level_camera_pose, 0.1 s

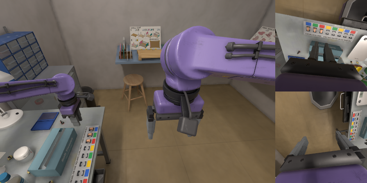R 85 292 211, 0 100 0, -100 0 -7, 94. L -284 481 403, 0 100 0, 6 0 -100, 20. Base. Camera 668, 0 60 80, 100 0 0
R521573303500600500400500493094 L429620351500600500506500400020 B500500500

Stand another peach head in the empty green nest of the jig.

B504500516
